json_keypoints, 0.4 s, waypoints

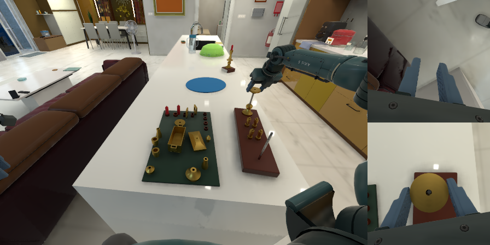R 590 -601 177, 47 -17 -86, -34 -94 0, 54. L 530 361 122, 0 1 -100, -97 -25 0, 27. Base. Head -22 38. Camera 110 -33 486, 73 -29 -62, -37 -93 0
{"right": {"points": [533.3, -580.6, 281.1, 602.9, -566.2, 177.6, 577.5, -635.6, 177.2]}, "left": {"points": [530.3, 360.0, 241.6, 507.5, 355.3, 121.6, 552.6, 367.0, 121.6]}, "base": [0.0, 0.0, 0.000], "head": [-0.383, 0.664]}

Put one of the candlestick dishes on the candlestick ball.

{"right": {"points": [534.5, -581.0, 277.3, 601.6, -570.7, 173.3, 579.6, -631.0, 172.9]}, "left": {"points": [529.4, 360.5, 241.5, 507.1, 355.2, 121.4, 552.2, 366.9, 121.6]}, "base": [0.0, 0.1, 0.000]}
